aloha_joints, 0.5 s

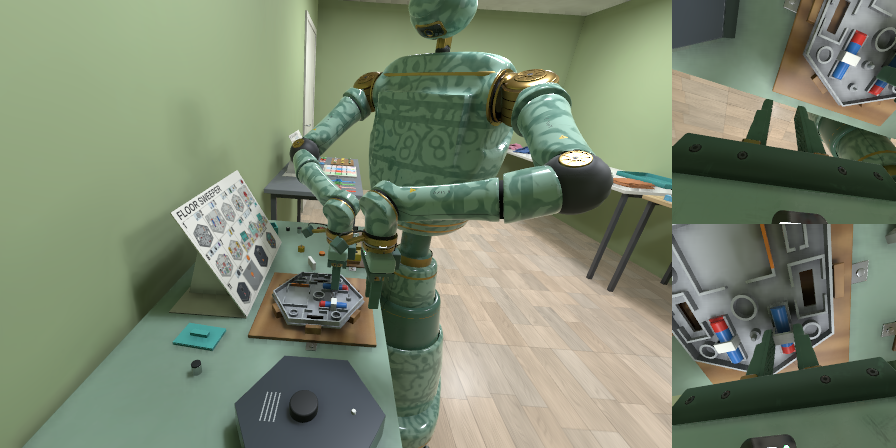R joints 56 8 -95 83 81 -92 -30, 359 10 55, 1 -1 -100, -67 -75 0, 24. L joints 66 40 -93 102 91 -90 57, 402 179 122, 0 0 -100, -58 -82 0, 29. Torso joints 454. Base. Camera 827 537 512, -60 -70 -38, -77 63 6
[1.144, 0.698, -1.617, 1.783, 1.593, -1.568, 0.999, 0.27, 0.976, 0.144, -1.655, 1.441, 1.413, -1.606, -0.532, 0.22, 0.454, 0.000, 0.000, 0.000]

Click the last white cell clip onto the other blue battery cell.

[1.144, 0.697, -1.617, 1.782, 1.594, -1.568, 0.998, 0.27, 0.962, 0.138, -1.658, 1.414, 1.395, -1.583, -0.555, 0.00, 0.454, 0.000, 0.000, 0.000]
